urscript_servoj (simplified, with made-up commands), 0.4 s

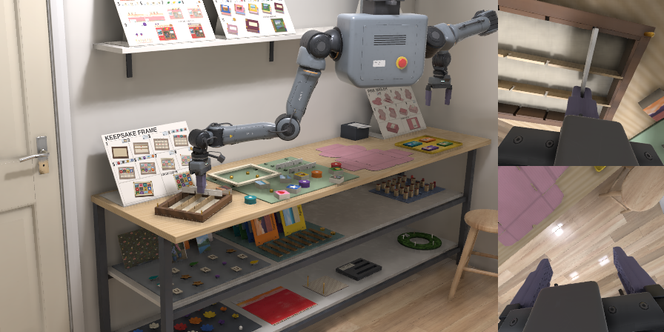R joints -36 106 15 102 -66 9 111, 389 -533 304, 0 0 -100, 0 -100 0, 94. L joints 2 12 75 76 34 -91 -59, 96 691 61, -3 -3 -100, 77 -63 0, 3. Torso joints 669. Base. Camera -2386 1228 908, 92 -27 -28, -28 -96 1
right: servoj([-0.6289, 1.8566, 0.2705, 1.7758, -1.1562, 0.1501, 1.9350])
right: rq_move(0)
left: servoj([0.0312, 0.2176, 1.3152, 1.3299, 0.5895, -1.5818, -1.0255])
left: rq_move(246)
set_torso([0.669])
set_base([0.000, 0.000, 0.0000])

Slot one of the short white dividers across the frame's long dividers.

left: servoj([0.0457, 0.2218, 1.3291, 1.2990, 0.5783, -1.5525, -1.0279])
left: rq_move(255)
